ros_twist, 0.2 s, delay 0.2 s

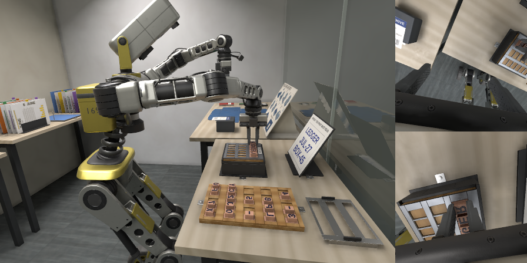R 527 42 847, 0 0 -100, 97 -23 0, 21. L 446 276 1067, 0 0 -100, 0 -100 0, 110. Base. Camera 275 -892 1183, 2 96 -28, 100 -3 -5

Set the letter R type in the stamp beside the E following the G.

right_twist: {linear: {x: 0.000, y: 0.000, z: 0.000}, angular: {x: 0.00, y: 0.00, z: 0.00}}
right_gripper: {position: 0.038}
left_twist: {linear: {x: 0.000, y: 0.000, z: 0.000}, angular: {x: 0.00, y: 0.00, z: 0.00}}
left_gripper: {position: 0.110}
cmd_vel: {linear: {x: 0.000, y: 0.000}, angular: {z: 0.00}}
